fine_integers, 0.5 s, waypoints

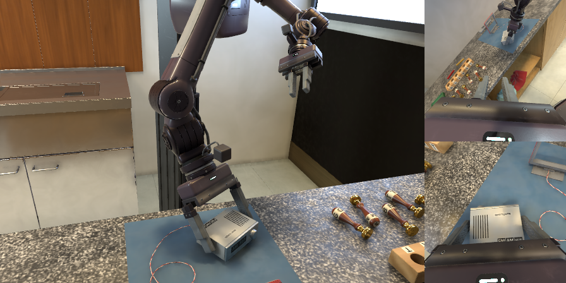R 411 -594 23, 59 -13 -80, -22 -98 -1, 110. L 419 -208 216, 27 -77 -58, -86 8 -50, 28. Camera 617 -1064 450, -43 80 -42, 88 48 3
41143,-59407,2333,29000,-3263,9717,11000,41887,-20838,21650,15078,-21009,12703,2842

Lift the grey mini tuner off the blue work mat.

41078,-59540,2315,28985,-3271,9709,7000,41863,-20869,21641,15080,-21013,12695,2842
